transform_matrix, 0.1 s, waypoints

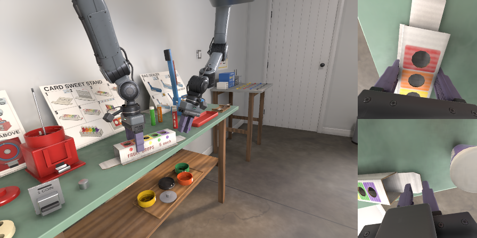R 198 38 887, 30 25 -92, -53 -76 -38, 22. L 332 226 888, 0 0 -100, 82 -58 0, 64. Base. Camera -29 788 1176, 30 -91 -29, -95 -29 -6
right matrix: 0.794 -0.530 0.299 0.198 -0.600 -0.761 0.247 0.038 0.097 -0.375 -0.922 0.887; gripper: 0.022
left matrix: 0.577 0.817 -0.004 0.332 0.817 -0.577 0.001 0.226 -0.001 -0.004 -1.000 0.888; gripper: 0.064
base: 0.000 0.000 0.000

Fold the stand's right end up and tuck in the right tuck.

right matrix: 0.795 -0.529 0.297 0.198 -0.599 -0.762 0.246 0.038 0.096 -0.373 -0.923 0.884
left matrix: 0.587 0.810 -0.001 0.331 0.810 -0.587 0.004 0.226 0.002 -0.003 -1.000 0.888; gripper: 0.038
